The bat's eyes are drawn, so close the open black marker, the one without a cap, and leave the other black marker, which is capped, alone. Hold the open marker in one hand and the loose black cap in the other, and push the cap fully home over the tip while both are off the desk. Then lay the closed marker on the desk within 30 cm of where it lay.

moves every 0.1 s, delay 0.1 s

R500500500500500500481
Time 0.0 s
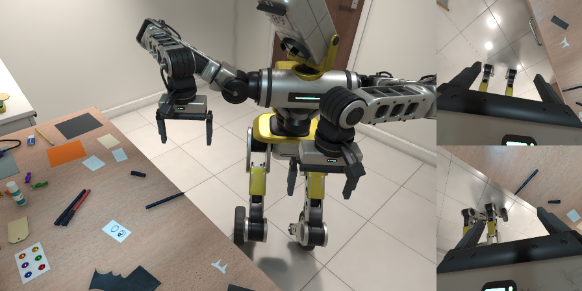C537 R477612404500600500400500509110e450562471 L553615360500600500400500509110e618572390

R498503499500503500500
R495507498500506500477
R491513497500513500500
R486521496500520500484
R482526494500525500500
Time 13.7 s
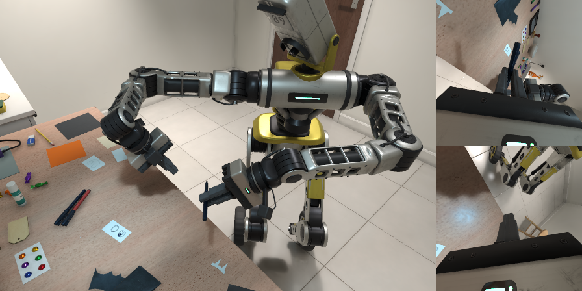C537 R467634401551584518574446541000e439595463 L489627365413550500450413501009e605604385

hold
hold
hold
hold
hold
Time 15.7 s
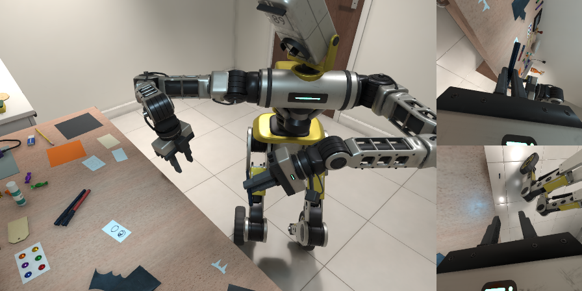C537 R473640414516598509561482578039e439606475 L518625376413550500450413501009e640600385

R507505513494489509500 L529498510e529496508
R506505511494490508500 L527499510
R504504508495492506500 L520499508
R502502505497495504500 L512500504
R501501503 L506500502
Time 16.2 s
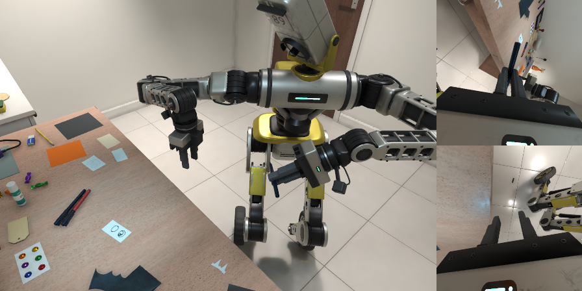C537 R476643420501600500547500589039e440611478 L532624381413550500450413501009e652599389

hold
hold
hold
R502506502501496499500
R505515504501490499500
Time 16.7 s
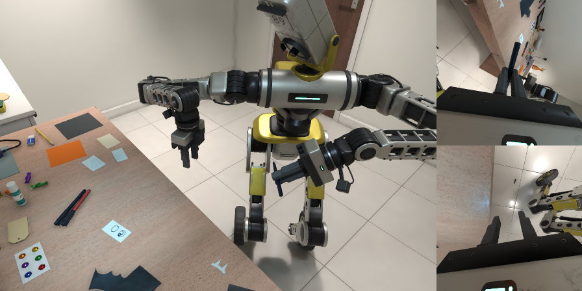C537 R477644421501600500544499590039e440611479 L533624381413550500450413501009e652600389

R508526506501483497500
R511536509501477496500
R513541511501474496500
R513543511501473495500
R513543511501472495500
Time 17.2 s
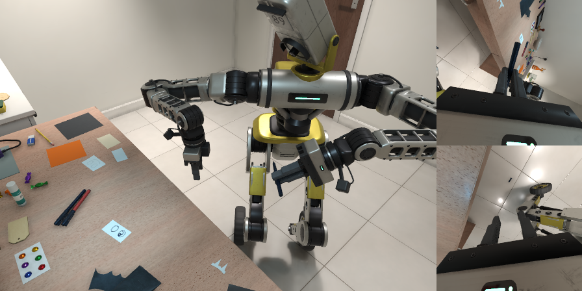C537 R483664426507600504502496600039e442616485 L533624381413550500450413501009e652599389

R512543511501472496500e503509505
R510544509500472497500e502508499
R508543505499473498500
R504534503498478500500
R501525501497484501500
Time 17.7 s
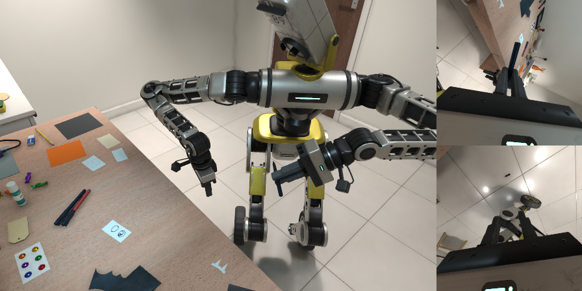C537 R488686430508599508453497588039e441615481 L533624381413550500450413501009e652599389

R501521500498487501500
R500521500498487501500e497493483
R498528500497483501500e505525506
R500539500495477502500e512545515
R500546500495474502500
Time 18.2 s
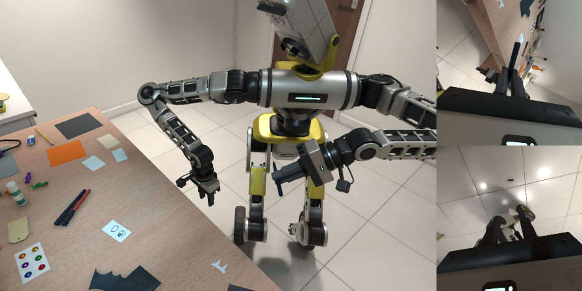C537 R487702430503600504427500569039e442621479 L533624381413550500450413501009e652599389

R500547501496473502500
R499549502498473502500
R498551502499474501500
R497552503499475500500
R497552504499475500500
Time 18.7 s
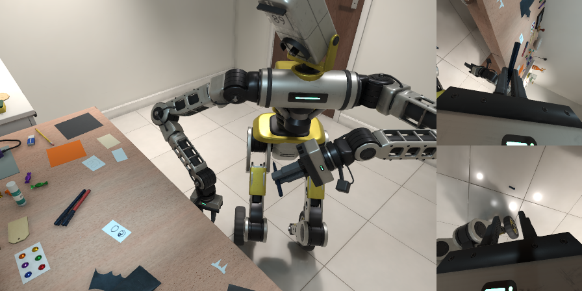C537 R486730431500600500403500525039e450639481 L533624381413550500450413501009e652599389

R498552503500475500500
R498552503500476500500
R497552503499476500500
R497553504499475500500
R497551504500476500500
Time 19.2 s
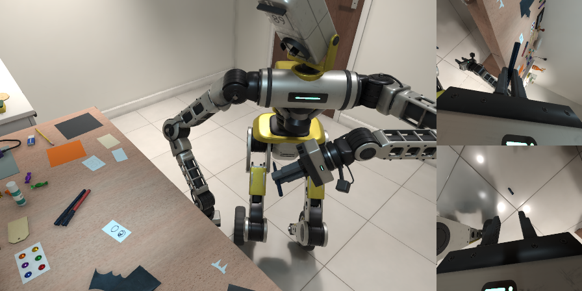C537 R485760433500600500403500478039e460653477 L533624381413550500450413501009e652599389

R497548503500477500500
R497538502500482500500
R498525502500488501500
R498513501500493501500
R499505501
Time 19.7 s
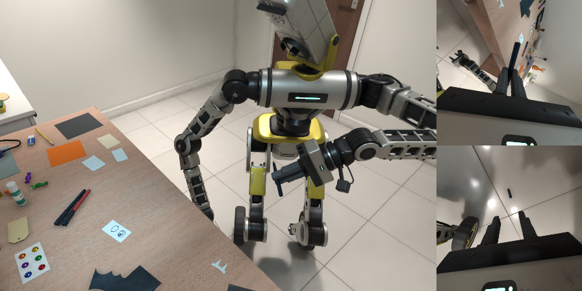C537 R484778434500600500413500450039e469662470 L533624381413550500450413501009e652599389

hold
hold
L500501500
R500503500e498503500 L500504500e500503500
R500508500e498508500 L500508500e500508500
R500513500e499513500 L500513500e500514500
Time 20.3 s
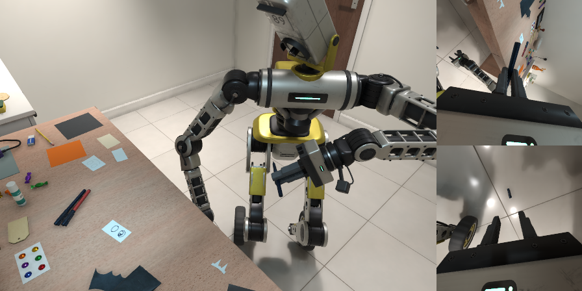C537 R484779434500600500413500450039e469664470 L533626381413550500450413501009e652601389

R499518500e500517500 L500518500e500518500
R500523500e502522499 L500522500e500521500
R500526500e504524498 L500526500e500524500
R500525500e503523498 L500525500e500523500
R500521500e501521500 L500521500e500521500
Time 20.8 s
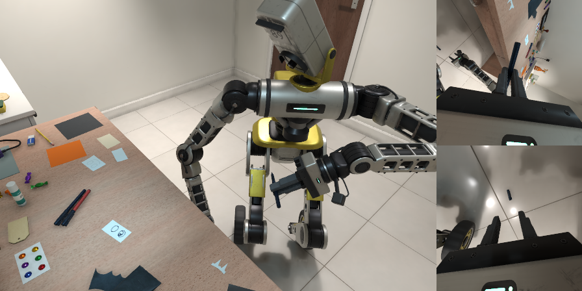C537 R484791434500600500413500450039e471676469 L533637381413550500450413501009e652613389

R501519500e500520501 L500519500e500520500
R501520500e500520500 L500520500e500520500
R500520500e499520500 L500520500e500520500
R500520500e499520500 L500520500e500520500
R500521500e500521500 L500520500e500520500
